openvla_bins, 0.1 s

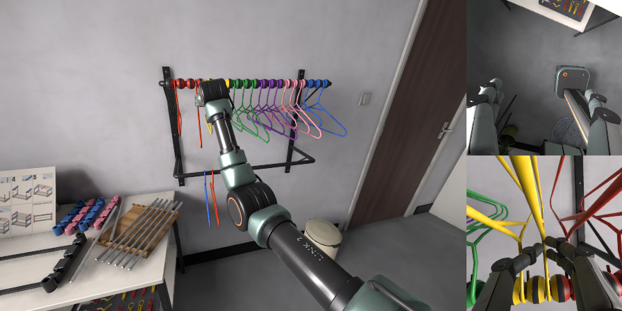R -108 -220 698, -23 -19 95, -97 5 -22, 1, tips 0 -10 145, 12 8 147, -12 9 147. L -494 280 80, 0 92 39, 87 -20 46, 126, tips 0 75 145, 12 -74 147, -12 -74 147. Base. Head -30 23. Camera 642, 0 -92 -39

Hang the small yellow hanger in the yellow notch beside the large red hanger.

128 128 128 128 128 128 7 128 128 128 128 130 128 128 130 128 128 128 128 128 128 128 255 128 128 128 128 128 128 128 128 128 128 128 128 128 128
